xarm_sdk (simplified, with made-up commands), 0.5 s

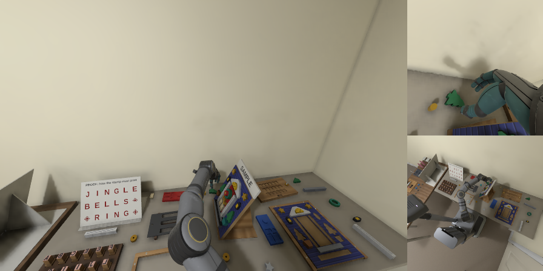R 631 -23 70, 0 0 -100, 73 -68 0, 44, tips 13 11 105, 20 68 105, 5 68 105. Base. Camera 31 144 642, 91 -15 -39, -17 -99 0
arm.set_servo_cartesian([631.0, -22.8, 70.5, 179.8, -0.1, 47.3])
arm.set_gripper_position(464)
arm.move_thumb(12.8, 11.2, 104.7)
arm.move_index(20.2, 67.9, 105.3)
arm.move_middle(5.4, 67.8, 105.4)
base.move(0.0, 0.0, 0.0)

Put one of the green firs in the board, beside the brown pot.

arm.set_servo_cartesian([629.2, -23.4, 56.9, 179.8, 0.0, 45.7])
arm.set_gripper_position(360)
arm.move_thumb(12.8, 13.6, 104.3)
arm.move_index(20.7, 64.5, 105.3)
arm.move_middle(5.4, 64.5, 105.9)
base.move(0.0, -0.1, 0.0)
